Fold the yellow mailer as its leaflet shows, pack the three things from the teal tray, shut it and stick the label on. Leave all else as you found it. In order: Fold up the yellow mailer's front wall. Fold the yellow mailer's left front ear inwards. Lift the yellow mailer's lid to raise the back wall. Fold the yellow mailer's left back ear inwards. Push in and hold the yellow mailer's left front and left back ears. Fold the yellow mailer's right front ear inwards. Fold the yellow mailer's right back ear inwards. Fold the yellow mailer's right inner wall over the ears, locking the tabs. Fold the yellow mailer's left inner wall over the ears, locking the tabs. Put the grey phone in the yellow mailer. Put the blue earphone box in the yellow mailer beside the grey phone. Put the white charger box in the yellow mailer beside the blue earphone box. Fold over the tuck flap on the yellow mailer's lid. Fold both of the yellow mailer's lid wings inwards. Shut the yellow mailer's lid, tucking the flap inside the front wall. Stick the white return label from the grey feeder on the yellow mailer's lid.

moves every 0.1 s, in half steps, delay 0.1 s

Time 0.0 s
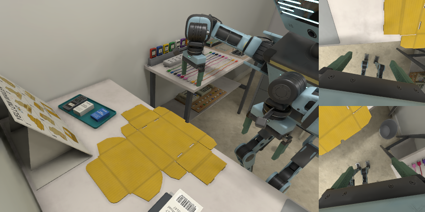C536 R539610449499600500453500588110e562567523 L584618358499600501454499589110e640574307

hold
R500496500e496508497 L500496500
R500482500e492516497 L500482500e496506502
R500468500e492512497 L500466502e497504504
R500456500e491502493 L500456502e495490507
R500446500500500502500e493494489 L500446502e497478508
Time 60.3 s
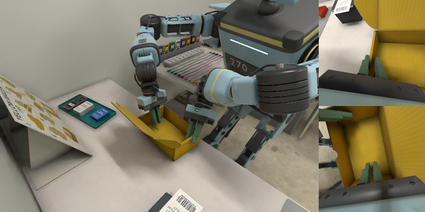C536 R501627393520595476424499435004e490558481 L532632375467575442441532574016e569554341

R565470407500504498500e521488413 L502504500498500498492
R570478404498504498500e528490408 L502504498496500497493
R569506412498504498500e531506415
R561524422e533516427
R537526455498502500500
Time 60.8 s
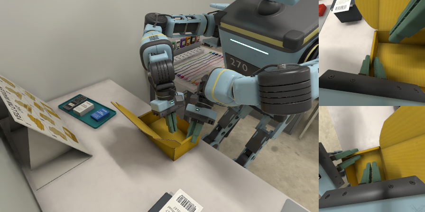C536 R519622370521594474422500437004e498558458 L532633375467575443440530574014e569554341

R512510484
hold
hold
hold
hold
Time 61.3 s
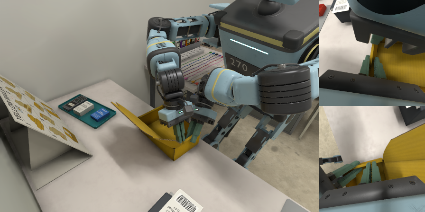C536 R523625366521594473422500438004e499559456 L532633375467575443440530575014e569554341

hold
hold
R500500502
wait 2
R500500500
hold
R500502500 L501504496493500495509
R500516500
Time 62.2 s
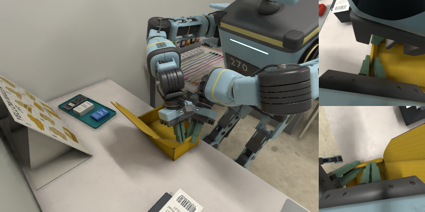C536 R523624366521594473422500438004e499559456 L532633375467575443440530574015e569554341

R500530500
R500534500 L502502500498500496509
R498538502 L500502500496500497500
R498544502 L498506502491500491500
R498548502 L498508502484500488500
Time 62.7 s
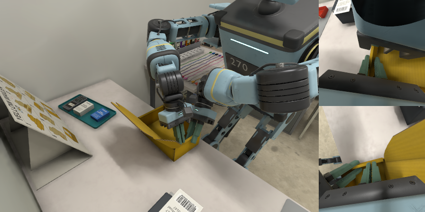C536 R523627366522593471422499438004e499561457 L532633375469574440441535573018e568555343

R498548500 L498508502489500489509
hold
R500544500 L499508504500502498509
hold
hold
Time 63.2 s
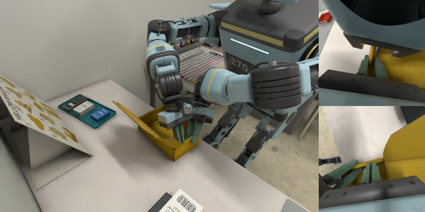C536 R523628366522593471422499438004e499562457 L532633374472571436443541571020e566555345

R500526500 L498504502
R496512497 L494500501
R472510487504502501500e508498485 L472498489500502498500
R446510473502504502500 L446498475500504498500e503488496
R435510466 L435498466500504498500e503490496
R433510466500504502500 L433498466500504500500e503492496
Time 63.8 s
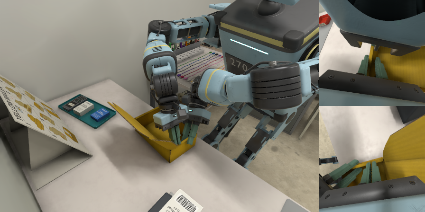C536 R515627363522594473421500439004e501563453 L525633371472572437444541572020e567554344

R433510468500506502500 L433496466500506500500e500492502
R433510466 L433496466
R435510468500504502500 L438496470498504500500
R440510471 L442496471498504500510
R458496483500504502500 L459496481
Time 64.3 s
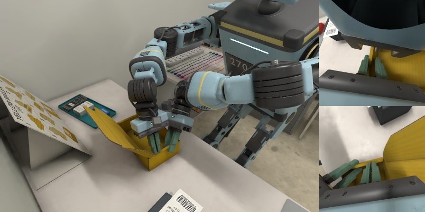C536 R497627353521594472419500441004e510567441 L506633361470572438447541574029e567554344

R478476499
R475458525 L503490510
R461454557 L513474523
R447466589e435470591 L519456522e502466498
R440482613e434476613 L523442507500500500514e510454487
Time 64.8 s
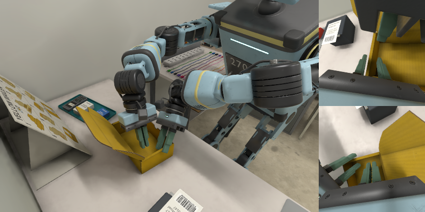C536 R489619360519594472418500442004e502561452 L506629363469572438447542574030e567551345

R437492625502506500500e441484622 L530440494518498496500e537452457
R440494627504514499500e455486623 L538444485541498489500
R440496627506526499500e467486619 L545450476555496485500
R439494625508540499540e479484616 L551460471558496482500
R435498625510548499540e487484606 L554470469560498482500
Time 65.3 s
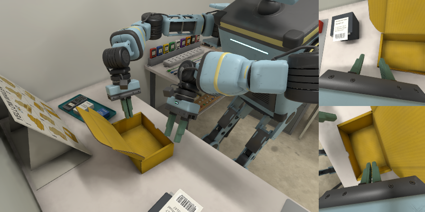C536 R472617393515595471411501455005e490557485 L516613360476589461449523583044e584542327

R431496624510550499540e496482597 L556470465560498484500
R424500617510550499538e500490577 L556472463560496484500
R411504608510548499500e503496556 L554470463558496484500
R405510605510548499500e503502540 L539482475541498489500
R402508603510550501500e504498530 L515490490
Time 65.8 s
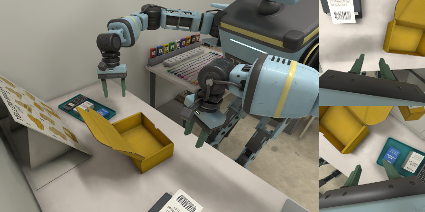C536 R450617425503597476400503500064e489554504 L530605350489599511447485583044e607547312

R404510603510550501500 L502500500504500498500
R404510603510548501500
R406520599510548501500
R409532594510548501500
R438530566508534501500
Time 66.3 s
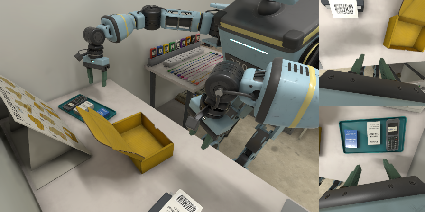C536 R424621452494599485411501545064e489558504 L531604349491598515447482583044e607547311

R473514528504516501500
R496502502
L500500500
hold
hold
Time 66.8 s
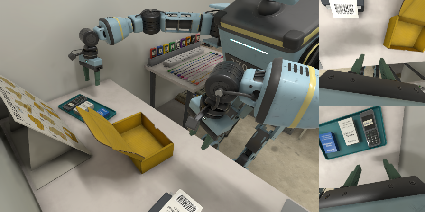C536 R418623458492599488417500555064e489560502 L531604349491598515447482583044e607547312

hold
R500500498 L502500500
hold
hold
hold
B502500501
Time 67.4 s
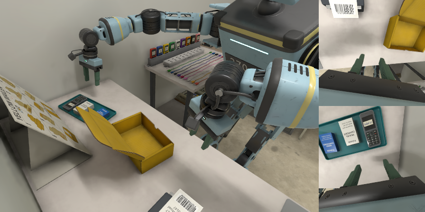C536 R418623458492599488417500555064e489560502 L531605349491598515447482583044e607547311

B512500504
R498502498 L500502500 B527500510
B539500514
B541500514
B531500510
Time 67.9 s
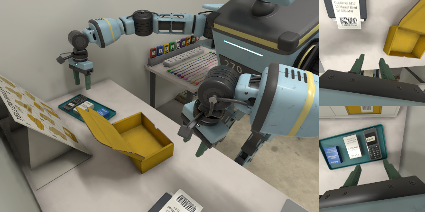C536 R405624442493599488415500552064e475560490 L522605338490598515444482581044e600547304

B514500505
hold
hold
hold
hold
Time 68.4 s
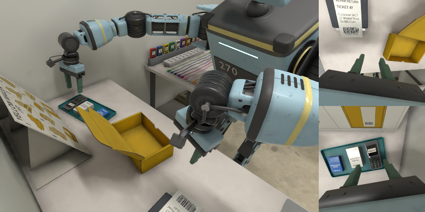C536 R403623439492599488414500551064e472560487 L521604337490598515443482580044e599547302

hold
hold
hold
hold
hold
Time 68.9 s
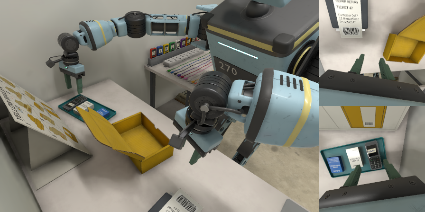C536 R403624439492599488414500551064e472560487 L521605336490598515443482580044e599547302

R494520497498500500500
R489538495496500502497
R487548494494500503500
R487548496495500505500
R494550499495498505500
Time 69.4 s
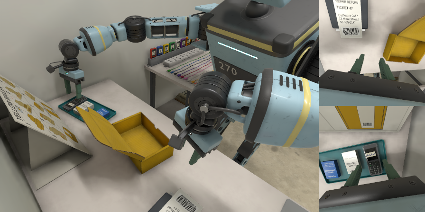C536 R400633438491598485414500551061e472566484 L521605336490598515443482580044e599547302

R498548498494498503500
R498540500
R500530500
R500516500
hold
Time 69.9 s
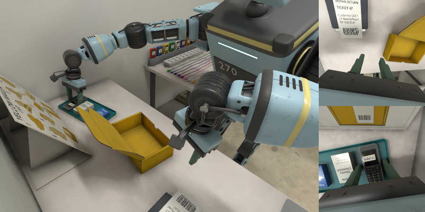C536 R400642438490598482414500551061e473571482 L521605336490598515443482580044e599547302

hold
R500500500500500500497
R500500500500500500496
hold
R500500502500500500497
hold
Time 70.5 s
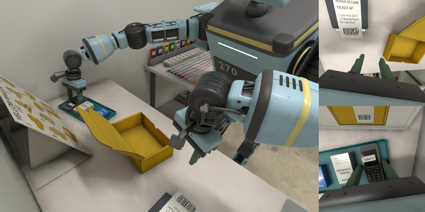C536 R400642438490598482414500551054e473571482 L521605336490598515443482580044e599547302

R500500500500500500497
hold
R500500500500500500497
R500500500
hold
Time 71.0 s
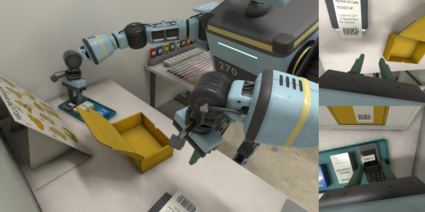C536 R400642438490598482414500551050e473571482 L521605336490598515443482580044e599547302

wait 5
R502500502
hold
hold
hold
R500480498 L471500498505514505500
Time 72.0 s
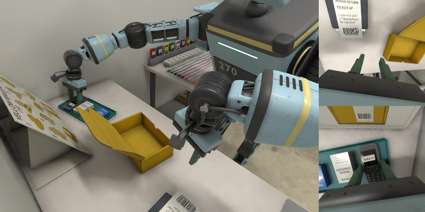C536 R400642438490598482414500551050e473571483 L521605336490598515443482580044e599547302

R500454498 L443498495512530513500
R500416498e497448523 L431498493519546520500
R510392497500502500500 L433498493521552523500
R537410489500504500500 L443500493521550522500
R564450480500504500500 L449500496519544520500
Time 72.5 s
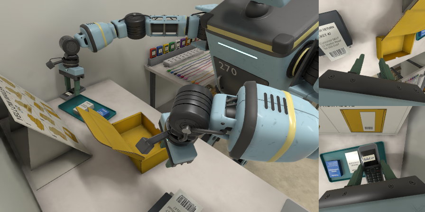C536 R403622437489598482414500552050e472559492 L505604334484592535482462591044e590555304

R577474474500506500500 L451498496516542518500
R591480468500510498500 L447496497517546520500e448520531
R602486465500512498500e509476541 L445498495517548522500e435518543
R612490459500514498500e510476533 L461498497512534517500
R619492452500516498500e506480517
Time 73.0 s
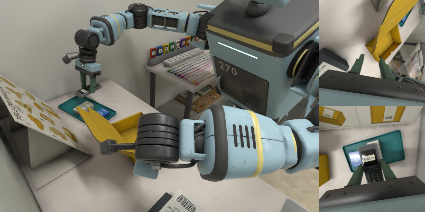C536 R429616429487598483420500560050e475552504 L492604333486583555524449583044e576561313

R622496446500518500500e502484500
R619494438500518500500e498484482
R614500433500516498500e493486459 L500502498
R610504429500516498500e488490441
R598502415500518498500e492490418 Le499504496
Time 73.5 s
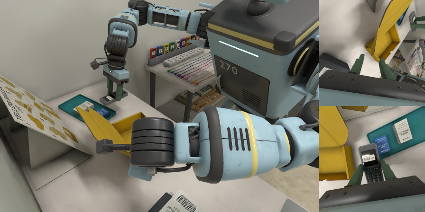C536 R460616413484598485430500572050e474548497 L491604333486583555525449583044e575561313

R587504404500518498500e492494394
R575496390498516500500e501490379 L498488498
R573512392500516500500e508500374
R571508390500512500500e517502379
R571506390e527506380
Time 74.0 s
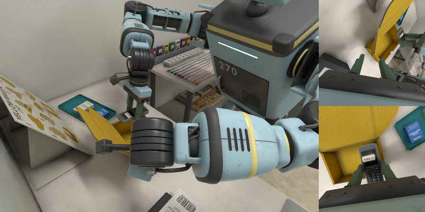C536 R482618385483598488441499581050e475548466 L492605333487583555524449583044e575561313

R565512395e532512391
R561528408e536520403
R539526441
R513510476
hold
